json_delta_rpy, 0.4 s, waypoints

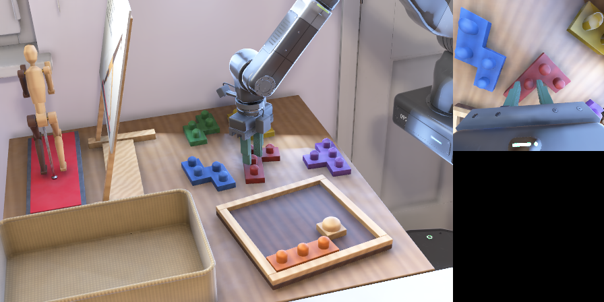R 576 -110 37, 0 1 -100, -88 -47 0, 34. Camera 1135 1130 863, -32 -80 -51, -92 39 -5

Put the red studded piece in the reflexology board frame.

{"arm": {"position": {"x": -0.1, "y": 0.0, "z": -9.8}, "rotation": {"roll": 0.0, "pitch": -0.3, "yaw": 0.0}}}
